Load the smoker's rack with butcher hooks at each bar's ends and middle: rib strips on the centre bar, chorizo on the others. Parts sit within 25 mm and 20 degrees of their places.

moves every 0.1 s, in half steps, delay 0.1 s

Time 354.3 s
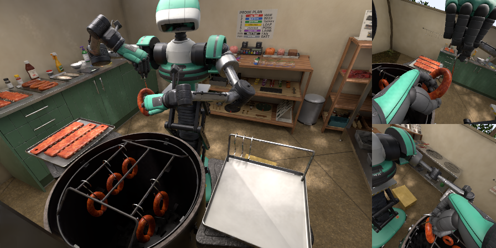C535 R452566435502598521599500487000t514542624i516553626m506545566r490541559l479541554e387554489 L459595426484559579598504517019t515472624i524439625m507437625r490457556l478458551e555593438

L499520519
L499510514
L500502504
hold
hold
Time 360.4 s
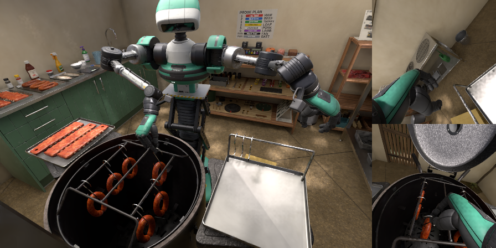C535 R461624386526594478436500423000t513543624i517551626m506546563r490543556l478542551e407557475 L594591367514594531409500540031t515477625i524431626m507430625r490460566l479461559e582564444

R502500503
hold
hold
R498498501
hold
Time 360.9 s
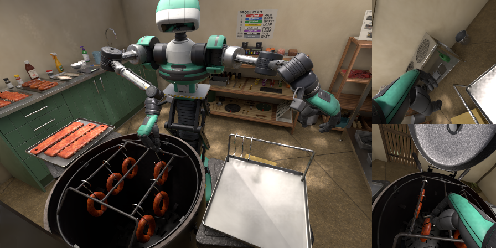C535 R462625387526594478436500423000t513543624i517551626m506546563r490543556l478542551e407557475 L594591368514594531409500540031t515477625i524431626m507430625r490460566l479461559e582564444

hold
R499498503
hold
hold
hold
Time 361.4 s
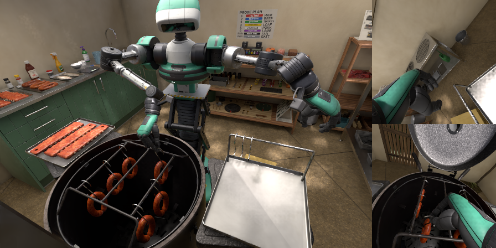C535 R462625387526594478436500423000t513543624i517551626m506546563r490543556l478542551e406557476 L594591368514594531409500540031t515477625i524431626m507430625r490460566l479461559e582564444

hold
hold
R502506499
R507514496500498500500
R517518490e520506491
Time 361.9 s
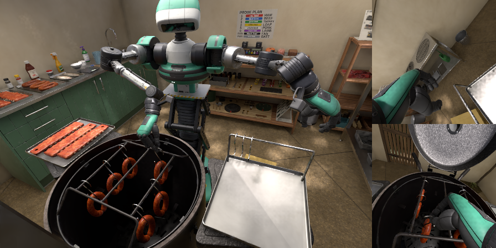C535 R462625387526594478436500423000t513543624i517551626m506546563r490543556l478542551e407557475 L594591368514594531409500540031t515477625i524431626m507430625r490460566l479461559e582564444

R529514486
R533510485
R530510487
R520518491
R508528498
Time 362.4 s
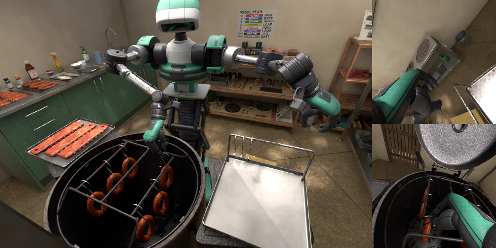C535 R469629384526594479437500423000t513543624i517551626m506546563r490543556l478542551e413560472 L594591367514594531409500540031t515477625i524431626m507430625r490460566l479461559e582564444

R497534502
R493532504
R491528505
R493522504t503509497i502491497m500499503r500499502l500499501e497504502
R495512503t502503499i501497499m500498507r500498504l501497503
